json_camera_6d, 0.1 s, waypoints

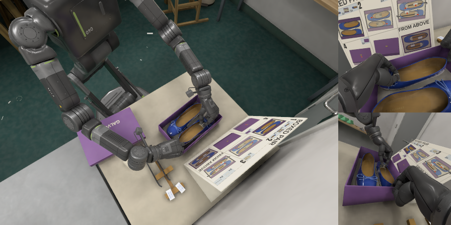R 37 142 860, 33 9 94, 90 -33 -29, 0, tips 21 44 80, 18 46 124, 6 43 75, -10 40 66, -22 39 60. L 167 53 918, -21 70 68, -73 -58 37, 0, tips 16 -39 124, 17 -54 126, 6 -45 62, -10 -43 56, -22 -42 51. Base. Camera 902, 1 -42 -91
{"right": {"position": [0.037, 0.142, 0.860], "rotation": [-0.282, -0.939, 0.195, 0.900, -0.330, -0.286], "gripper": 0.000, "thumb": [0.021, 0.044, 0.080], "index": [0.018, 0.046, 0.124], "middle": [0.006, 0.043, 0.075], "ring": [-0.010, 0.040, 0.066], "little": [-0.022, 0.039, 0.060]}, "left": {"position": [0.167, 0.053, 0.918], "rotation": [-0.654, 0.415, -0.633, -0.726, -0.579, 0.371], "gripper": 0.000, "thumb": [0.016, -0.039, 0.124], "index": [0.017, -0.054, 0.126], "middle": [0.006, -0.045, 0.062], "ring": [-0.010, -0.043, 0.056], "little": [-0.022, -0.042, 0.051]}, "base": [0.000, 0.000, 0.000]}

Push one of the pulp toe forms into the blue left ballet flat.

{"right": {"position": [0.038, 0.140, 0.861], "rotation": [-0.283, -0.939, 0.195, 0.899, -0.330, -0.286], "gripper": 0.000, "thumb": [0.021, 0.045, 0.080], "index": [0.018, 0.047, 0.124], "middle": [0.006, 0.043, 0.075], "ring": [-0.010, 0.040, 0.066], "little": [-0.022, 0.039, 0.060]}, "left": {"position": [0.166, 0.054, 0.917], "rotation": [-0.644, 0.420, -0.640, -0.736, -0.568, 0.368], "gripper": 0.000, "thumb": [0.018, -0.052, 0.120], "index": [0.019, -0.040, 0.120], "middle": [0.006, -0.045, 0.062], "ring": [-0.010, -0.042, 0.057], "little": [-0.021, -0.041, 0.051]}, "base": [0.000, 0.000, 0.000]}
